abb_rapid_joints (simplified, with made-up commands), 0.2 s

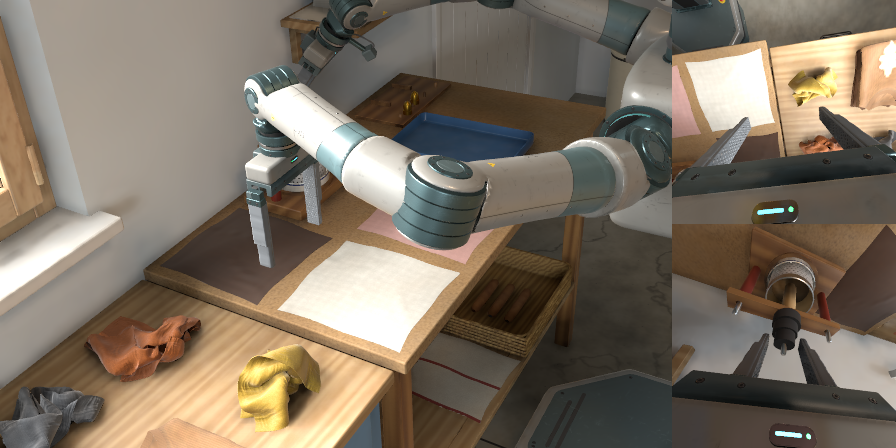R joints 108 2 -102 62 -96 66 -127, 833 83 235, 57 11 -82, -20 98 0, 55. L joints 138 69 -126 96 106 -97 23, 529 533 227, 0 0 -100, 0 100 0, 128. Torso joints 601. Base. Camera -192 1446 990, 48 -69 -54, -85 -53 -7
T_ROB_R: MoveAbsJ [108.3,1.7,-101.8,62.3,-96.5,65.7,-126.9], v10, fine, tool0;
T_ROB_R: g_MoveTo 55.0;
T_ROB_L: MoveAbsJ [137.9,68.8,-126.4,95.6,106.5,-97.4,22.6], v10, fine, tool0;
T_ROB_L: g_MoveTo 128.0;
Set_torso [600.6];
Set_base [0.0,0.0,0.0];

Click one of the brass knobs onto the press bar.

T_ROB_R: MoveAbsJ [110.0,4.5,-102.1,70.2,-97.5,66.6,-121.7], v200, fine, tool0;
Set_base [0.0,0.1,0.0];
